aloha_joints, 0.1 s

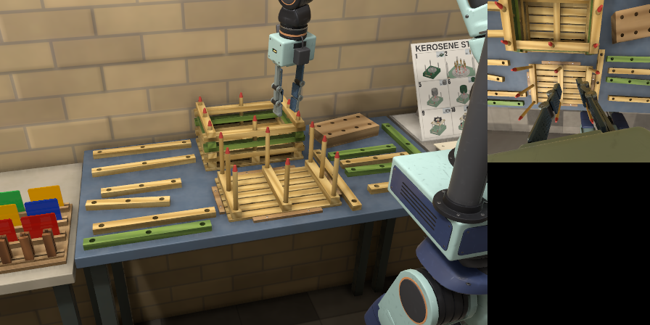R joints -34 25 1 107 -3 44 20, 440 273 221, 9 2 -100, 30 -95 1, 38. Torso joints 399. Base. Camera -641 627 726, 84 -19 -51, -22 -97 -1
[-0.599, 0.435, 0.010, 1.859, -0.058, 0.762, 0.344, 0.27, 0.399, 0.000, 0.000, 0.000]

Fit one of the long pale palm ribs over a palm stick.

[-0.643, 0.481, 0.063, 1.801, -0.077, 0.781, 0.288, 0.27, 0.399, 0.000, 0.000, 0.000]
